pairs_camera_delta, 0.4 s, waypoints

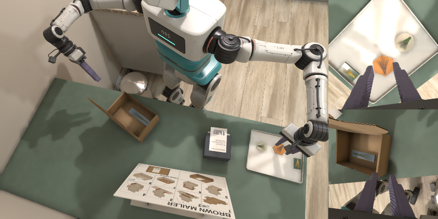R -336 -156 1005, 48 61 63, -61 -28 74, 24. L 534 170 903, 11 39 92, -64 -68 36, 41. Base. Camera 1023, -11 -39 -91

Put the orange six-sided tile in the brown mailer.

R: position x=+0 y=+0 z=+0 | L: position x=+13 y=+15 z=+50 rotation rx=-0.1 ry=+0.0 rz=-0.1 grip=+33 | base forward=+0 left=+0 turn_left=+0.0
